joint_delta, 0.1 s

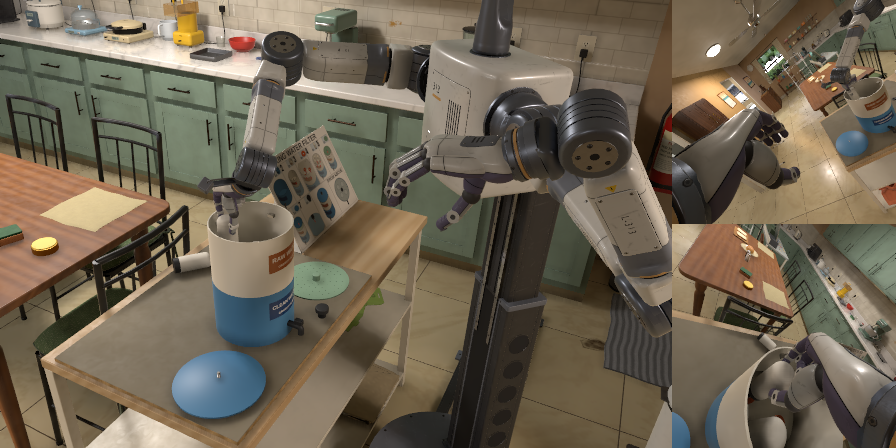R joints 96 17 -120 89 71 -98 147, 571 -167 1116, 4 -12 -99, 28 -95 12, 26, tips 15 18 125, 15 73 126, 7 45 63, -10 43 56, -22 42 51. L joints -2 69 52 108 115 -89 -24, 394 428 1433, 30 -28 -91, -66 63 -41, 50, tips 15 -14 125, 21 -79 125, 4 -79 125, -13 -80 121, -27 -82 110. Torso joints 923. Base. Camera 718 1021 1776, -29 -82 -49, -95 31 3

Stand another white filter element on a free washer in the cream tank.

R476495494489485511508485t501511499i501489498m500500500r500500500l500500500 L500500500500500500500499t500500500i500500500m500500500r500500500l500500500 B500500500
